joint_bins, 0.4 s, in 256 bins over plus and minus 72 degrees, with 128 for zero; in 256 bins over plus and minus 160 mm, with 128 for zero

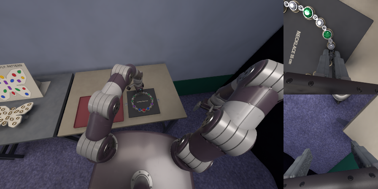R joints 37 18 27 110 0 26 -13, 326 -391 137, 0 1 -100, 43 91 0, 94. L joints -14 54 24 64 0 39 -49, 532 72 28, -1 0 -100, 89 46 -1, 13. Torso joints 746. Base. Camera 14 4 790, 55 4 -83, 7 -100 0

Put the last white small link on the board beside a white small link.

128 128 128 128 128 128 128 255 128 128 128 128 128 128 128 76 128 128 128 128
